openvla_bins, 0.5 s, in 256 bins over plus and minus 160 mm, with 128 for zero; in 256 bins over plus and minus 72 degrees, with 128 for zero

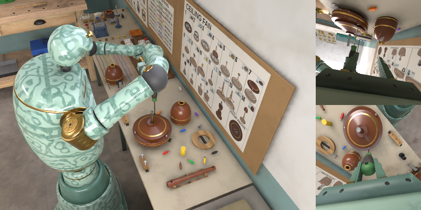R -18 -73 1333, 2 73 69, -97 -15 18, 31. L -13 -139 1466, 43 81 -40, 89 -32 32, 55. Base. Camera 1103, -1 -72 -70

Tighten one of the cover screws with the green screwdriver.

129 129 127 130 203 196 50 128 128 128 128 128 128 127 128 128 128
